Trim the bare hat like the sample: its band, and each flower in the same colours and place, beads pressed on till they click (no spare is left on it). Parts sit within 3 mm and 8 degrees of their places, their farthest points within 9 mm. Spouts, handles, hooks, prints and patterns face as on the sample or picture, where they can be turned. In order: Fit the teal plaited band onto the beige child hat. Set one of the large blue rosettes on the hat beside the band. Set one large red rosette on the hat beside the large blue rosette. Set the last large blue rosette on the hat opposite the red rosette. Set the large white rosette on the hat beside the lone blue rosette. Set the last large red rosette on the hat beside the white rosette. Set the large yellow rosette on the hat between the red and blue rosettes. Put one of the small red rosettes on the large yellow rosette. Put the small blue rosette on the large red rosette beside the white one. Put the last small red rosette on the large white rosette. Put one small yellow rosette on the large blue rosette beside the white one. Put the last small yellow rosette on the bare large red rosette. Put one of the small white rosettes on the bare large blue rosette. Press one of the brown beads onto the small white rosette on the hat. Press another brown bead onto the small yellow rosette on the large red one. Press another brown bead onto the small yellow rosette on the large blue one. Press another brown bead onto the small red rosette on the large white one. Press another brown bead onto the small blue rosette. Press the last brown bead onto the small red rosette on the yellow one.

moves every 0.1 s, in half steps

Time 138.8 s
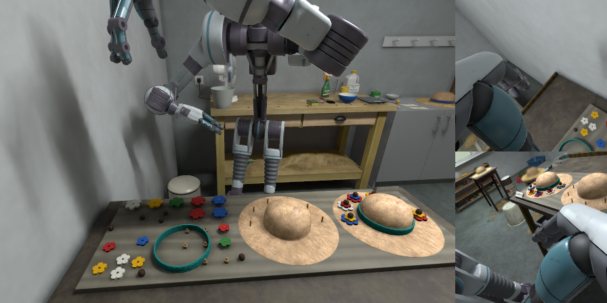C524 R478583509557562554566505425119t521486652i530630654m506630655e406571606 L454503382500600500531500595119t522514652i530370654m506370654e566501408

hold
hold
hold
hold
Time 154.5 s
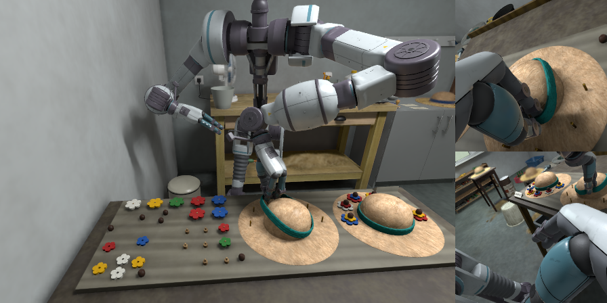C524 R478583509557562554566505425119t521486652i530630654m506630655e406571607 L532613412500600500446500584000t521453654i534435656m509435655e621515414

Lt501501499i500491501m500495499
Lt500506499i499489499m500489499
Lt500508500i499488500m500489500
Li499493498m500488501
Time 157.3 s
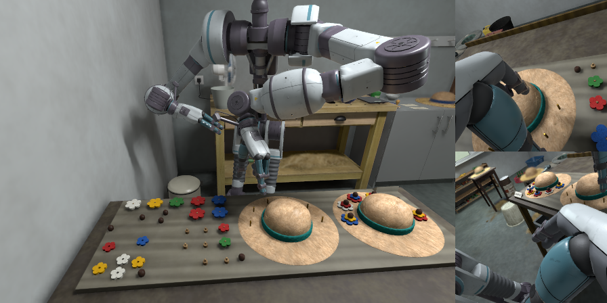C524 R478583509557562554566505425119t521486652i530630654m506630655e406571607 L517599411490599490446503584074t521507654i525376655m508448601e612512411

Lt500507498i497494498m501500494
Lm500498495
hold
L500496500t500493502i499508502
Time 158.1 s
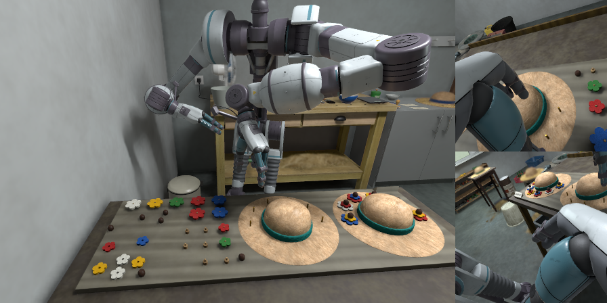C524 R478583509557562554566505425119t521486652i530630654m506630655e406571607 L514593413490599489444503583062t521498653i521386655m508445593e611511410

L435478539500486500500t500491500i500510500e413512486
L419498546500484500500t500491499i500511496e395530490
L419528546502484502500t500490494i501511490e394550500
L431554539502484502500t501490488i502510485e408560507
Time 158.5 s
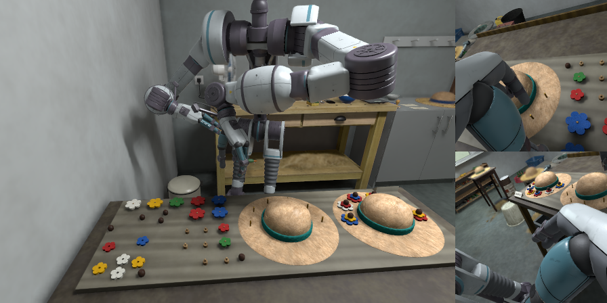C524 R478583509557562554566505425119t521486652i530630654m506630655e406571607 L499595422490599489436502577042t521486650i522402648m508445593e592516408

L452576528500484502500t502490484i502506489e431566515
L471588518500484502500t502495489i502503492e451568520
L485598511500484502500t502495491e469566520
L492598507500484502500t501498496i501502496e480562522
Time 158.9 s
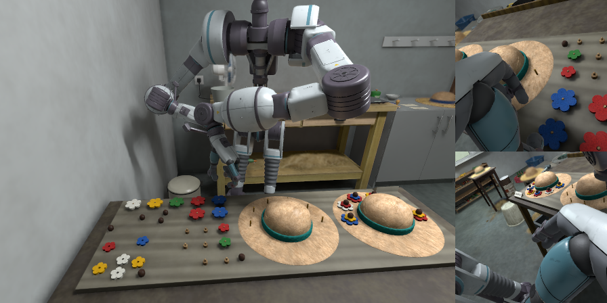C524 R478583509557562554566505425119t521486652i530630654m506630655e406571607 L493613425491599489427501568031t524477635i524406637m508445593e581530412

L496586502500486502500t500498497e485554519
L500570500500490502500e493540517
L500542502t500500499
L500514500
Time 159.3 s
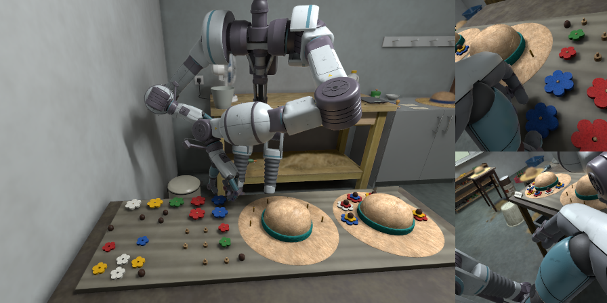C524 R478583509557562554566505425119t521486652i530630654m506630655e406571607 L493625425491599488423500564029t524476633i525408635m508445593e578538415

L500500500
L502502500500500500500
L500500500
hold
L500492500
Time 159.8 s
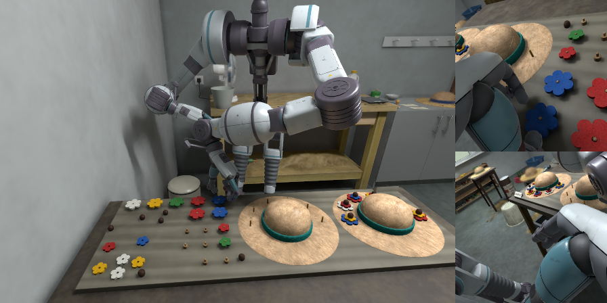C524 R478583509557562554566505425119t521486652i530630654m506630655e406571607 L493625426491599488423500564029t524476633i525408635m508445593e578538415

L500478500
L500468504500504500500
L501470514498514498500
L503492516498522496500
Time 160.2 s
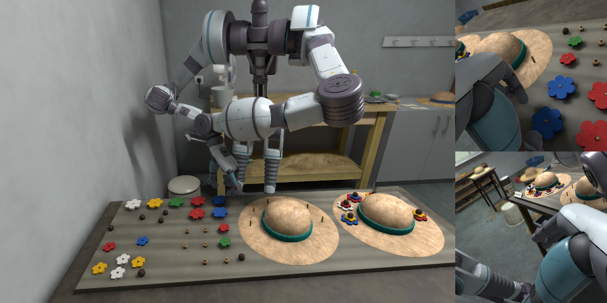C524 R478583509557562554566505425119t521486652i530630654m506630655e406571607 L493620427491599488427501569029t524476633i525408635m508445593e579536414

L503526512498522496500e494494496
L502540506498516498500e494502500
L500526502
L500504498500502500500
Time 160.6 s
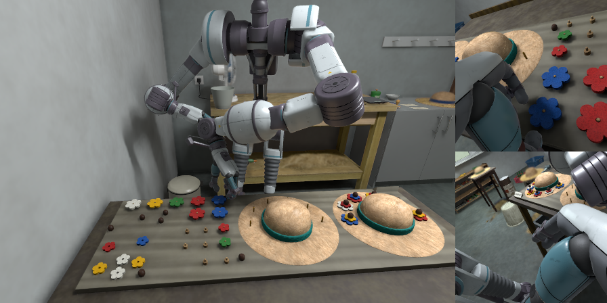C524 R478583509557562554566505425119t521486652i530630654m506630655e406571607 L493625428491599487434503575029t524476633i525408635m508445593e578536414

L500500500
hold
L497500492
L492500478
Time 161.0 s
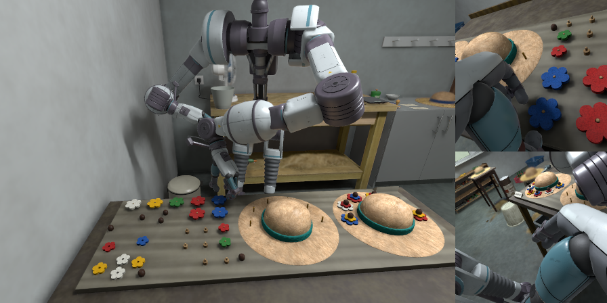C524 R478583509557562554566505425119t521486652i530630654m506630655e406571607 L493625427491599488434503575029t524476633i525408635m508445593e578536414

L490502471
L490506475
L495512482
L497518492
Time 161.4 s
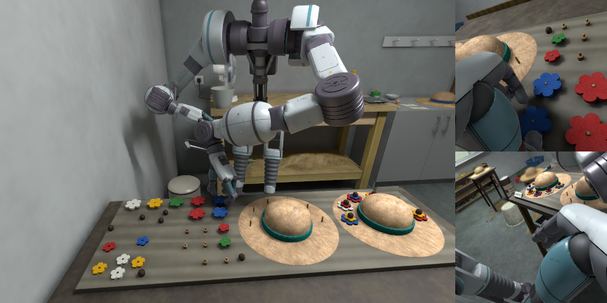C524 R478583509557562554566505425119t521486652i530630654m506630655e406571607 L492627422491599488434503575029t524476633i525408635m508445593e578535414

L500522498e496504502
L500522500
L500514498
L502510500
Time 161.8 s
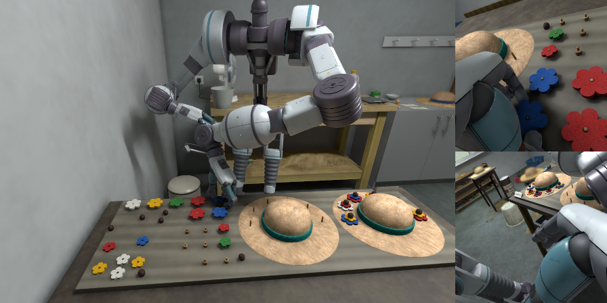C524 R478583509557562554566505425119t521486652i530630654m506630655e406571607 L491630422491599488434503575029t524476633i525408635m508445593e577536415

hold
hold
Lt499497501i500503500
Lt499495501i500505500
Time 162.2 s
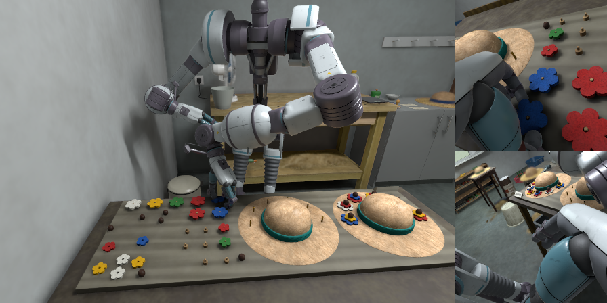C524 R478583509557562554566505425119t521486652i530630654m506630655e407571607 L491630423490599488434502575028t524476633i525409635m508445593e578536415

hold
Lt500499500i500500499
Lt500498499i500501499m501500498
Lt500497500i500502500m501501496
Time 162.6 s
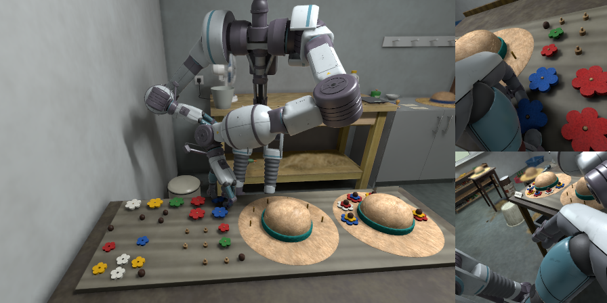C524 R478583510557562554566505425119t521486652i530630654m506630655e407571607 L491630423490599488434502575025t525474633i525412634m508445592e578537415

Li500503500
Lm500500496
Lt499497500i500502500m500500496
Lt500497500m500500496
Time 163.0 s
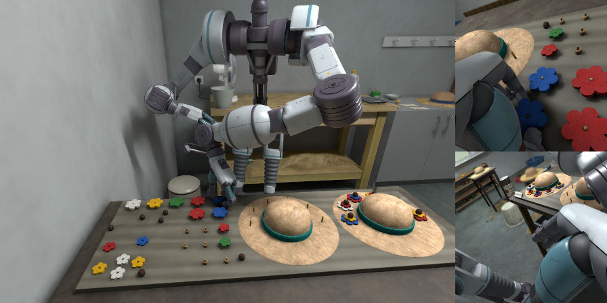C524 R478583510557562554566505425119t521486652i530630654m506630655e406571607 L491630423490599488434502575021t525472633i525415635m509446586e578537415

Lt500497500m500500497
Li500499501m500500507
Lt499498500
hold
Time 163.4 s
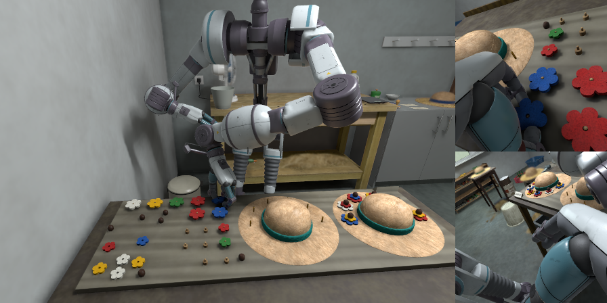C524 R478583510557562554566505425119t521486652i530630654m506630655e406571607 L491630423490599488434503575019t525470633i525415635m509446592e578537415

L504500498t499499501i500499500
L504494498t499499501
L502482498
L500470500
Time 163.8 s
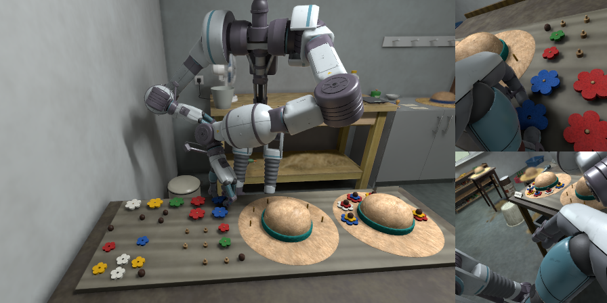C524 R478583509557562554566505425119t521486652i530630654m506630655e406571607 L492628422491599488434503575020t524470634i525414635m509446592e578536414

L500470500
L500484502
hold
hold
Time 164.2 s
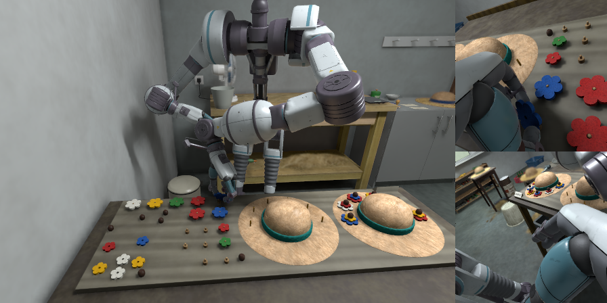C524 R478583509557562554566505425119t521486652i530630654m506630655e406571607 L492625423491599488434503575019t524469634i525414635m509446593e579534414

Lt501500500
hold
hold
L500474500e499482492
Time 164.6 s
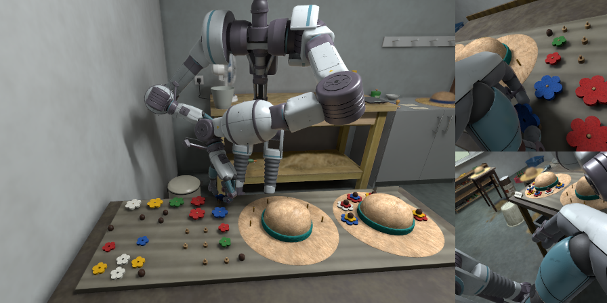C524 R478583509557562554566505425119t521486652i530630654m506630655e406571607 L492624423491599488434503575019t525469634i525414635m509446593e579534414

L504450500e507468487
L526432496e531458486
L556438494e559460488
L587454490e587462490
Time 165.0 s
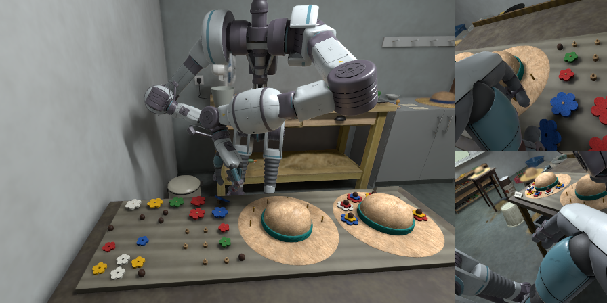C524 R478583509557562554566505425119t521486652i530630654m506630655e406571607 L499612422491599487434503575019t525469634i525414635m509446593e584527411

L608474490e606470494
L615490488e614474502
L615496488e615474510
L613498488e616472518
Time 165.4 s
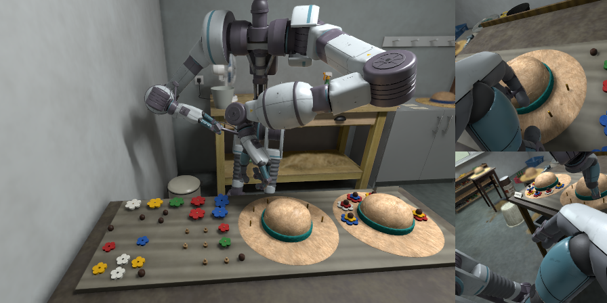C524 R478583509557562554565505425119t521486652i530630654m506630655e407571607 L522609419490599487434503575019t525469634i525414635m509446593e607521411

L616500490e618472523
L616502490e618472529
L615502488e619472537
L615502488e618470546
